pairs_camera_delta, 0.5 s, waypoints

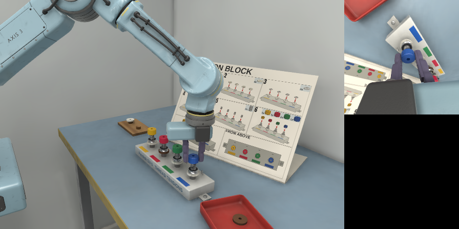R 65 103 706, -1 94 35, -100 3 -9, 25. Camera 427, 0 -94 -34

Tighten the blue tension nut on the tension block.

position x=-7 y=+4 z=-12 rotation rx=-1.1 ry=+62.3 rz=+22.9 grip=-25
